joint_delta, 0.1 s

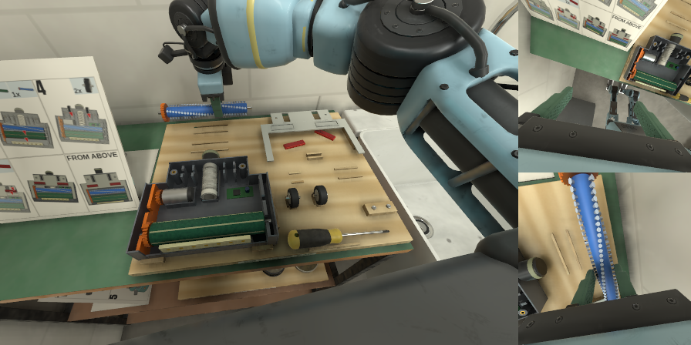R joints 133 -2 -109 48 -77 77 -36, 671 -7 105, 24 -2 -97, 97 -9 24, 35. L joints 162 58 -89 115 128 -113 65, 358 278 311, 0 0 -100, 0 -100 0, 110. Torso joints 377. Base. Head -12 52. Camera 199 -16 412, 60 -13 -79, -21 -98 0

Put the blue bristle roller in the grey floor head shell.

R528528528570544561533490 B500500500
